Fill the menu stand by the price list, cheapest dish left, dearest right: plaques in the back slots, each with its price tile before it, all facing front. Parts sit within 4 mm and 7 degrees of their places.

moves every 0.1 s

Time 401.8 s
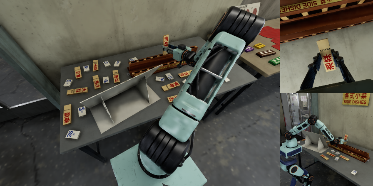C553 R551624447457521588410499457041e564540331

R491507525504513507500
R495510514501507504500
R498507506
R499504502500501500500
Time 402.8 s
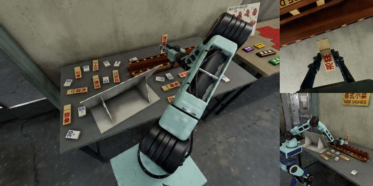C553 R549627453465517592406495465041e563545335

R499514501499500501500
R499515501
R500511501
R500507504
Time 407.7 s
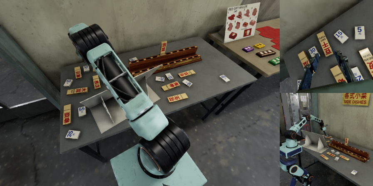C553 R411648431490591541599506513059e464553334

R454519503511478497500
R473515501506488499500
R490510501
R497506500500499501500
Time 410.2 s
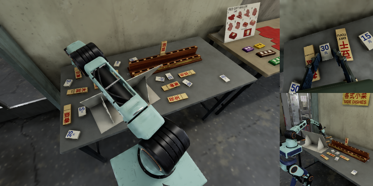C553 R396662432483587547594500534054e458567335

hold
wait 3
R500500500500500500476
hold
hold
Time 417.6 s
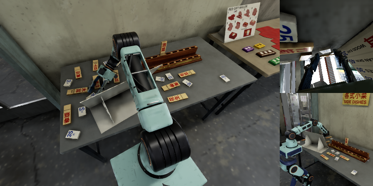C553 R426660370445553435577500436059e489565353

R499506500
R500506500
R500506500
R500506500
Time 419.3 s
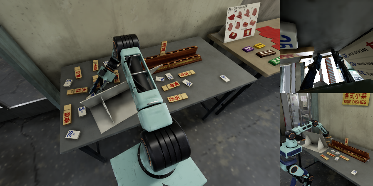C553 R426662370445553435577500436041e488567354

hold
hold
R500497500
R500492500
R501486501501500500500
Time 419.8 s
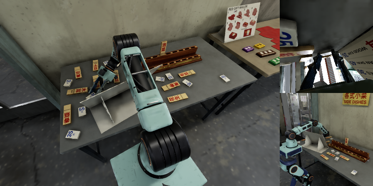C553 R426661370445553435576500436041e489566353

R506482504502499499500
R522480516508494497500
R540480527515490495500
R552483533520488494500
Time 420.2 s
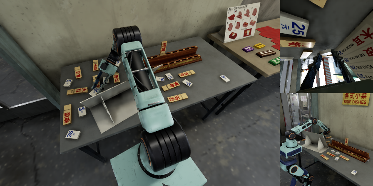C553 R433654375451560437580503440041e491557351

R557487533522486493500
R559490533522485493500
R561491533522485494500
R562493532523486496500
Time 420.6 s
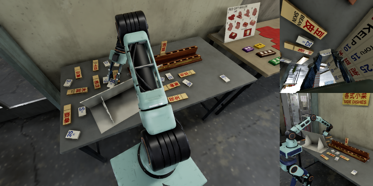C553 R461648391470584455592512463041e496546347

R561494530523486497500
R561493529521486497500
R561493530521486497500
R562493530521487498500
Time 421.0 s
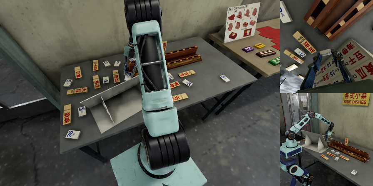C553 R487645404481596480598517488041e504534341

R561493529519487499500
R561492529518487499500
R560492529518488499500
R561491529518488499500
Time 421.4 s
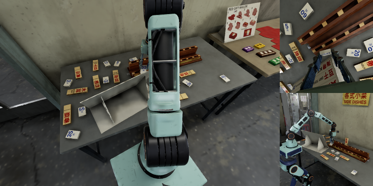C553 R514642416483599503598516512041e517529337

R560491529516489500500
R561491531515490500500
R559492531514491500500
R555495530511494499500
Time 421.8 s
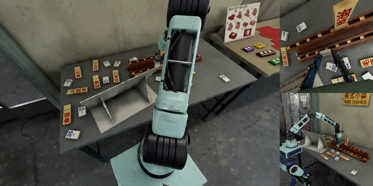C553 R540638429481596522595511530041e533530337

R548498528508497499500
R530502520504498499500
R514504510
R503503504
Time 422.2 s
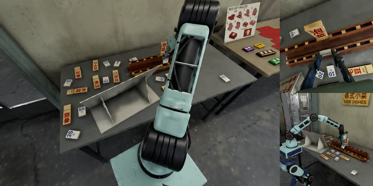C553 R554638437481594528593509535041e541538341

R501501502501501499500
R500501500
hold
hold
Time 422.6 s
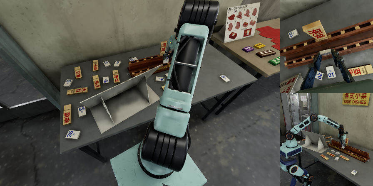C553 R555639438482594529594507534041e541538341

hold
hold
R500506501499500500500
R501512501
R501514501
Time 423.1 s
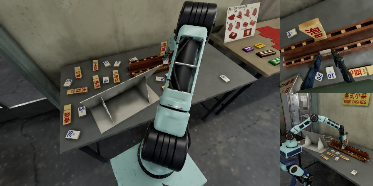C553 R555641438482594528594508534041e541539342

R500511500
R501507503
R502504506501500500500
R502505502506500500500e501494496
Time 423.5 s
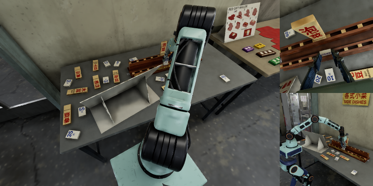C553 R555645439482594528594508534041e541542344

R500505496512499499500e505482485
R500506495515500499500
R500507494513500500500
R501506496509500501500
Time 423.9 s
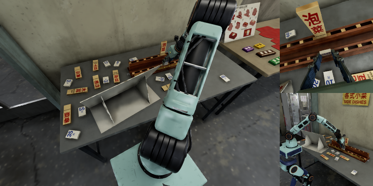C553 R555648436482587546594500535041e546535337

R501506497505500501500
R500505498502500501500
R500504499
hold
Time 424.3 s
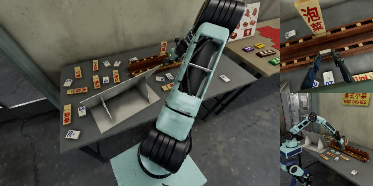C553 R555650436481585549593500536041e551535335

hold
R500501500500500500510
R500501500500500500506
hold
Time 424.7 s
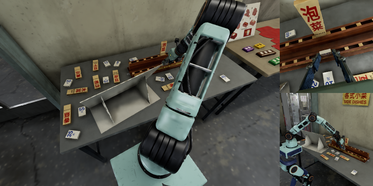C553 R555650435481585549593500536048e551535335

hold
R500499499
R501497498
R502494495
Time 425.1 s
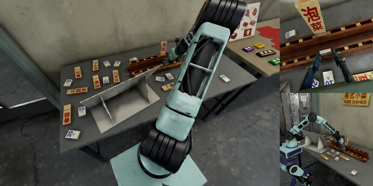C553 R555649435481585549593500536047e551534334

R503490490
R504486487
R498484487500500501500
R487485488499499501500
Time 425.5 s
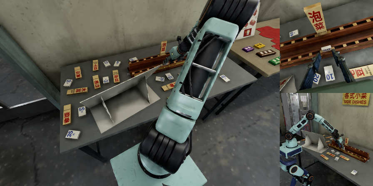C553 R555643430481585549593501535047e551529329

R465487487494498501500
R447490486489498501512
R438495484485499499500
R438498481482500498500
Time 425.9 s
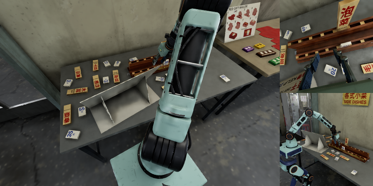C553 R533639423480592534593507537059e536523329

R438499480480504498500
R439500479478508497500
R438502478477512497500
R439502477476514498500
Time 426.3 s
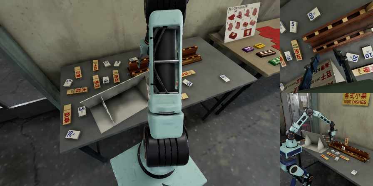C553 R507639414485599506597513520059e515525334

R440502476477516500500
R439502476477518501500
R439502476477520502500
R439503477478521503500
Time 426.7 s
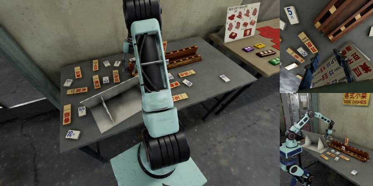C553 R481640404481596477598516487059e502534340

R438503478479522505500
R439502479480523506500
R438502480481524507500
R437503481483524508500
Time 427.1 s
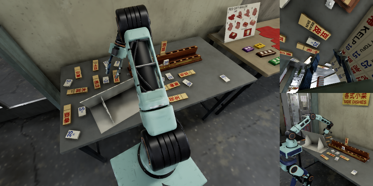C553 R454641395463584460586514451059e496543345

R437504482485526509500
R438505484486527510500
R438506486487527509500
R438509487489528508500e490495494
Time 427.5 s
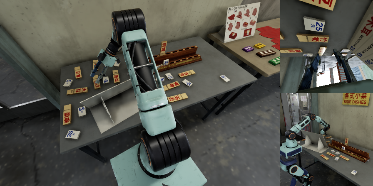C553 R426644388438570464558510419059e493545345

R438512486492529506500e487491490
R441516486494529504500e486491488
R446520484495524501500
R453521482495518500500
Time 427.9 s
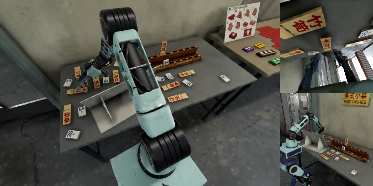C553 R401651382425564482525502403059e486542341

R468517486497511500500
R484513492
R495507497
R499503499
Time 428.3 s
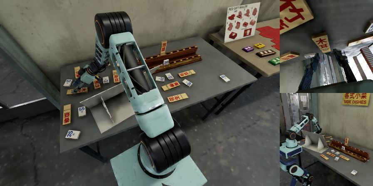C553 R395655378424564486518500402059e482545341

hold
hold
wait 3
R500509500499500499500
R499517500
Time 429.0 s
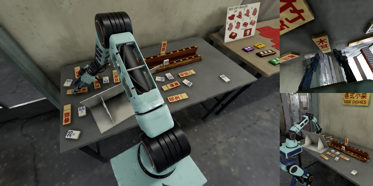C553 R395657379425564486518500402059e482545341

R499516500
R500509501
hold
R500502500
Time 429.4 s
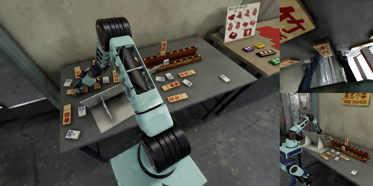C553 R395662379425564486518499402059e481549343

hold
R500500500500500500471
hold
hold
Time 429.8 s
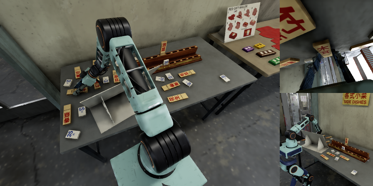C553 R395662379425564486518499402041e481549343

hold
hold
hold
hold
hold
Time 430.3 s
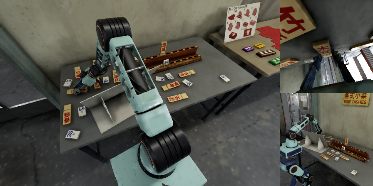C553 R395662379425564486518500402040e481549343

R500496499
R500492500
R502485501
R507481503500499500500
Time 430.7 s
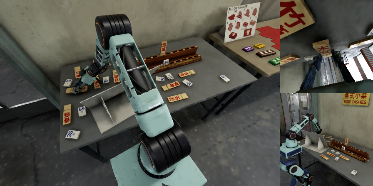C553 R395657379425564486518500402040e482546342

R524475510500495501500
R542471516499490502500
R554472518499484501500
R560475517500480499500
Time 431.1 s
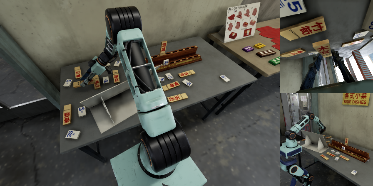C553 R410647384426563476531500405040e489542343

R561478515500478497500
R562481514502477495500
R564483513504477493500
R565484513505476492500
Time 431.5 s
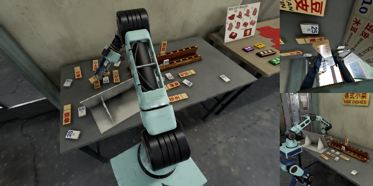C553 R440637391445570455563500422040e496545346

R566484513506476492500
R565486513507476492500
R566486513509475493500
R566487514511476493500
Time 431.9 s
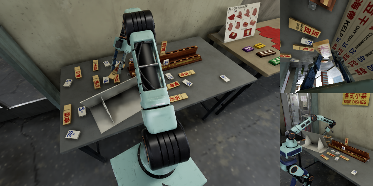C553 R468630396470581449586500449040e500547349

R566488515513476493500
R566488516515476493500
R565488517516476495500
R565488518517477496500e510473483
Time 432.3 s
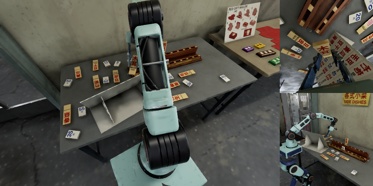C553 R496625403492592462598501481040e505539345

R565488520519478497500
R562488521521478499500
R562489523523478501500
R562488526525479503500
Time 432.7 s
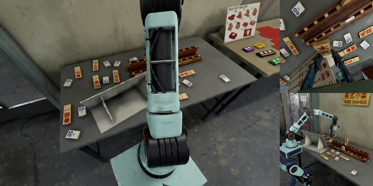C553 R520621411500599488599502510040e513526335

R559488528526482505500
R558488531528484507500
R555489534529487510500
R553490538530490513500
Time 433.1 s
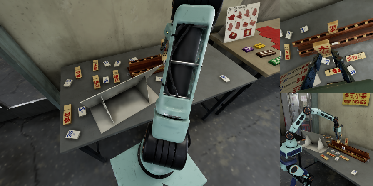C553 R548616426485594531593503537040e530519326

R549494543531496514500
R544500547531502514500
R532509545526504511500
R520517540519504508500
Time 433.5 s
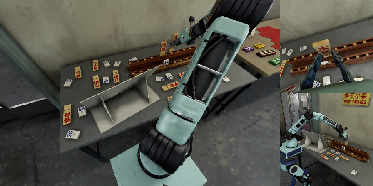C553 R564618444471571564593504538040e554527325

R509522530512503506500
R502522519507502503500
R498516510
R497509505501500501500
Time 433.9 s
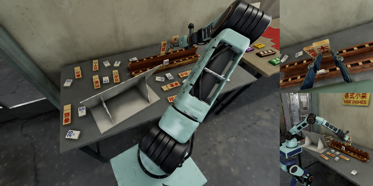C553 R565626451470565570593504536040e563537328

hold
R500501500
hold
hold
hold
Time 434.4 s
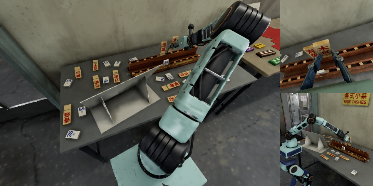C553 R565626451470564570593504536040e563538329

R497504506
R495508511499501501500
R496511510
R499509505
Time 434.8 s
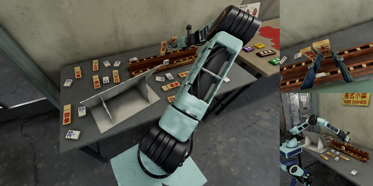C553 R564630455470565570593506536040e563541332

R500509501
R500509500
R502507498
R505504497
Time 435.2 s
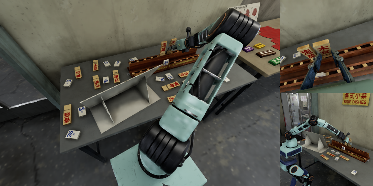C553 R564632455470564570593505536040e564543333

R503505499497500497500
R499504502494500494500
R497504504492501493500
R496504504492501494500
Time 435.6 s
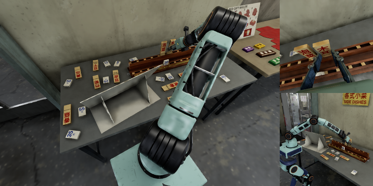C553 R564635456475572564594502535041e558542336

R496504504493500495500
R497505503496500497500
R498504502498500499500
R499503501
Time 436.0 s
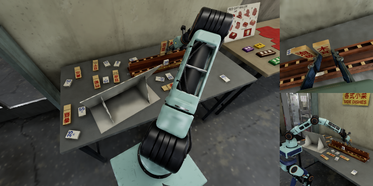C553 R563636457477577560594500535040e552543340

hold
R500502500
hold
hold
R499502500500500500510
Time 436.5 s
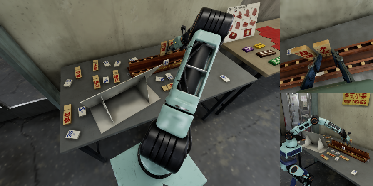C553 R563636457477577560594500535040e552543341

R499502500500500500506
hold
hold
R501498499
